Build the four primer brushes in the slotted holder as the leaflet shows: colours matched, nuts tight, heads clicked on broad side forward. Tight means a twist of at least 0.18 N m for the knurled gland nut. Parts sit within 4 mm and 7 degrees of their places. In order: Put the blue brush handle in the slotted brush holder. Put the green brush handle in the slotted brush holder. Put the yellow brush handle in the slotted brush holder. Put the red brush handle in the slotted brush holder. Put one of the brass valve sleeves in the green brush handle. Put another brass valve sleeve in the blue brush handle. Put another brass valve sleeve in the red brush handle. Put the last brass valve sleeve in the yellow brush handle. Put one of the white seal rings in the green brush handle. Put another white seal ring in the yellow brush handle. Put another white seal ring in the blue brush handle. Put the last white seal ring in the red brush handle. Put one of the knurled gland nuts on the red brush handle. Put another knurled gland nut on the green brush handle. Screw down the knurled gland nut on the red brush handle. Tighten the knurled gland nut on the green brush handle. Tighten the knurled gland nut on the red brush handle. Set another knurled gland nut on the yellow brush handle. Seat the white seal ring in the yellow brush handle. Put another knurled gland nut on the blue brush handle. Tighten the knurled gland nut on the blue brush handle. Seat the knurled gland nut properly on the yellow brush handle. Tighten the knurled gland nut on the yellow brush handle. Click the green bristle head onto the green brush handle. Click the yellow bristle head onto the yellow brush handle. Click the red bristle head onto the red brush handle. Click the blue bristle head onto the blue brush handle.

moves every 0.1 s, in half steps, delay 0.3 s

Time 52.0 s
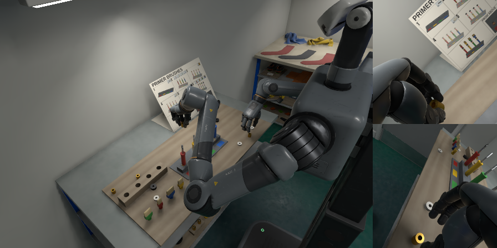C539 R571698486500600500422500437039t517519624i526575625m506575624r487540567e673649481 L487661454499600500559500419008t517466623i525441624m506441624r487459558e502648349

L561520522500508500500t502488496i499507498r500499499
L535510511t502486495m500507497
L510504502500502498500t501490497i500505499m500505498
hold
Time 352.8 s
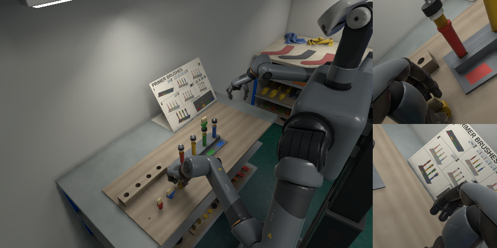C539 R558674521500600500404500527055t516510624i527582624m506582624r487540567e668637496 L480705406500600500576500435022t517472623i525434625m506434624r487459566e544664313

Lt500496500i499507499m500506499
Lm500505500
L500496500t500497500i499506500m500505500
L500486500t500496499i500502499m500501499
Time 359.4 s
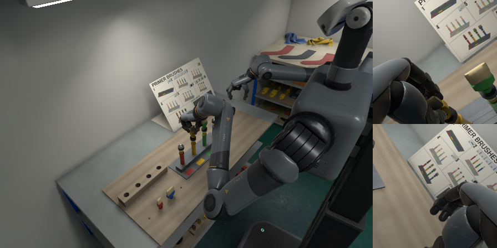C539 R558674521500600500404500527055t516510624i527582624m506582624r487540567e668637495 L494665449499600502576502435017t517471623i525437625m506437624r486457557e515661353

L459490447i500499500r500501505e496494456
L450522433r500501504e510502429
L447540426498500498500e522506419
L450552425r500500501
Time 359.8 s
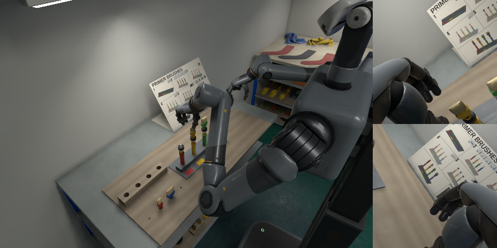C539 R558674522500600500404500527055t516510624i527582625m506582624r487540567e668637496 L489655442499600502576502435034t517479623i526427624m506429624r487459564e512659350

L454556426
L457556426
L460556423
L461556421
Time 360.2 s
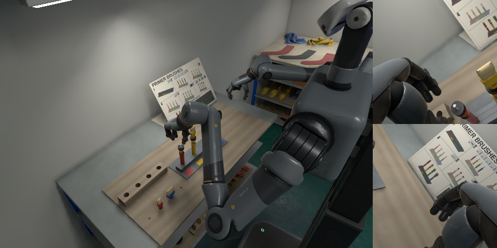C539 R558674521500600500404500527055t516510624i527582624m506582624r487540567e668637496 L478666426500600501575501434034t517479623i526428625m506428624r487460566e519660333

L461554419
L461552417498498500500
L463552417
L465550418
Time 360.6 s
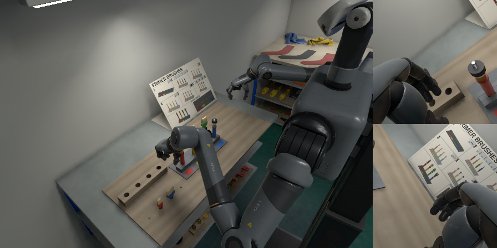C539 R558674521500600500404500527055t516510624i527582625m506582624r487540567e668637496 L470676411500600501575501434034t517479623i526428625m506428624r487459566e527660321

L467548418
L473540431
L479528449
L489514473
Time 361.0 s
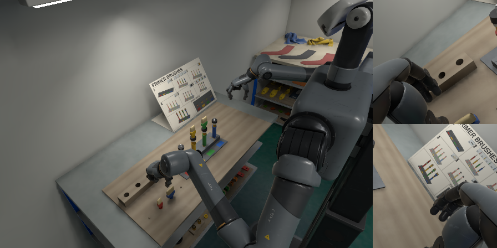C539 R558674521500600500404500527055t516510624i527582624m506582624r487540567e668637496 L463687392500600500576500435034t517479623i526428625m506428624r487459566e536657310

L498504491
hold
hold
L502524500t500498500i500503500m500502500
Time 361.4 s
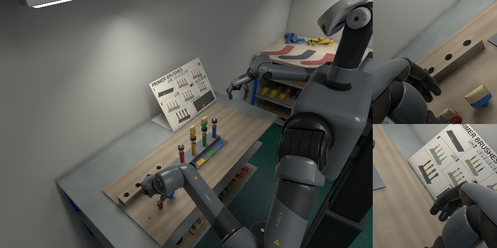C539 R558674521500600500404500527055t516510624i527582624m506582624r487540567e668637496 L459692383500600500576500435034t517479623i526428625m506428624r487459566e541655305

L502548500t500496500i500505500m500504500
L500552500
L500544500t500497500i500505500m500504500
L502534500t500497500i500505500m500504500
